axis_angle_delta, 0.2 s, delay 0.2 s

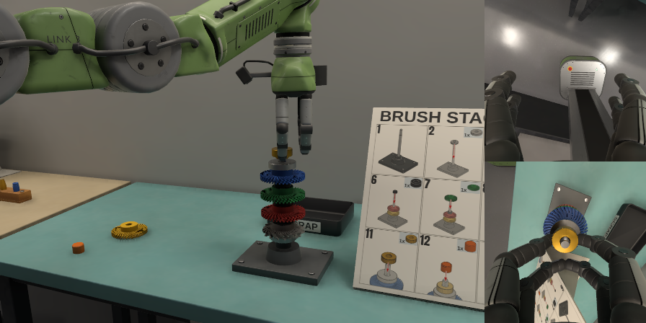R 506 -552 206, -1 0 -100, 100 4 -1, 26, tips 18 -21 146, 18 21 145, -18 5 140, -18 -6 140. L 345 177 166, 0 0 -100, 0 -100 0, 126, tips 18 74 147, 18 -74 147, -18 -74 147, -18 74 147. Base. Camera -233 -551 360, 97 11 -23, 11 -99 -4

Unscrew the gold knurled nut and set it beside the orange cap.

right position: 1.4 0.9 0.1; rotation: 0.01 -0.01 1.00 55.2; gripper: 1.1; thumb: 0.0 2.2 -0.9; index: 0.0 -3.1 -1.4; middle: 0.0 -1.3 -0.7; ring: 0.0 1.4 -0.7
left position: 0.0 0.0 0.0; rotation: -0.81 0.58 0.14 0.1
base: 0.0 0.0 0.0
